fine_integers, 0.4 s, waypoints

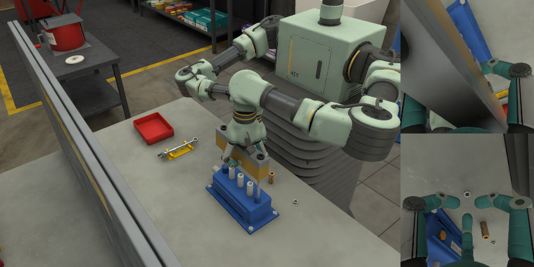R 338 5 45, 0 0 -100, -57 82 0, 27, tips 0 -21 133, 19 11 133, -18 11 132. L 465 112 166, 3 0 -100, 100 0 3, 27, tips 0 22 133, 19 -11 133, -18 -11 132. Base. Camera 893 621 777, -40 -69 -60, -83 55 -7
33781,457,4494,-9439,29936,3,2656,0,-2135,13261,1873,1064,13282,-1810,1054,13246,46506,11174,16643,21998,22060,349,2702,0,2169,13328,1872,-1078,13306,-1839,-1063,13213,0,0,0

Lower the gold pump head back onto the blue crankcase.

33748,395,4614,-9376,29947,14,2623,0,-2103,13249,1860,1066,13289,-1738,1005,13241,46063,10884,16646,22171,22042,240,1244,0,1545,12714,1577,-678,12911,-1576,-617,12829,5,7,1
